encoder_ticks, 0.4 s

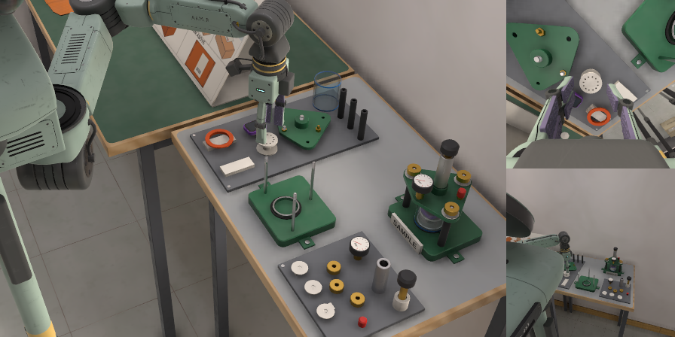R joints -61 101 77 115 -106 -97 -5, 652 10 63, 0 0 -100, -79 -61 0, 55. Torso joints 590. Base. Camera 64 -927 1005, 37 62 -69, 86 -50 1
1357,3195,2922,3359,847,945,1994,55,590,0,0,2048

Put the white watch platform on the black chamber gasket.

1360,3187,2933,3365,861,951,1991,55,590,0,0,2048
